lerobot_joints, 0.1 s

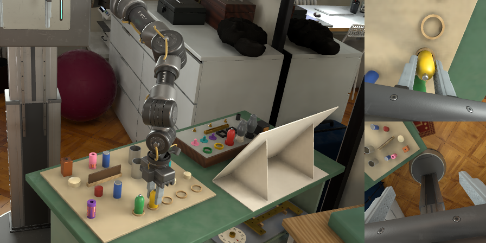R joints 130 11 -86 112 -84 41 -165, 383 -53 509, 0 0 -100, 0 -100 0, 110. L joints 78 20 -114 51 -61 8 55, 622 294 45, 0 0 -100, 94 34 0, 28. Torso joints 893. Base. Camera 1734 -133 925, -82 36 -46, 34 93 12
{"right_j1.pos": 130.3, "right_j2.pos": 10.7, "right_j3.pos": -86.0, "right_j4.pos": 112.2, "right_j5.pos": -83.8, "right_j6.pos": 40.9, "right_j7.pos": -164.7, "right_grip.pos": 100, "left_j1.pos": 77.8, "left_j2.pos": 19.9, "left_j3.pos": -114.3, "left_j4.pos": 50.5, "left_j5.pos": -60.8, "left_j6.pos": 8.2, "left_j7.pos": 55.3, "left_grip.pos": 25, "t1.pos": 892.9, "forward.pos": 0.0, "left.pos": 0.0, "turn_left.pos": 0.0}

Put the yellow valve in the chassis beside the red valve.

{"right_j1.pos": 130.3, "right_j2.pos": 10.7, "right_j3.pos": -86.0, "right_j4.pos": 112.3, "right_j5.pos": -83.8, "right_j6.pos": 40.9, "right_j7.pos": -164.7, "right_grip.pos": 100, "left_j1.pos": 78.0, "left_j2.pos": 20.0, "left_j3.pos": -114.2, "left_j4.pos": 50.8, "left_j5.pos": -61.0, "left_j6.pos": 8.2, "left_j7.pos": 55.4, "left_grip.pos": 0, "t1.pos": 892.9, "forward.pos": 0.0, "left.pos": 0.0, "turn_left.pos": 0.0}
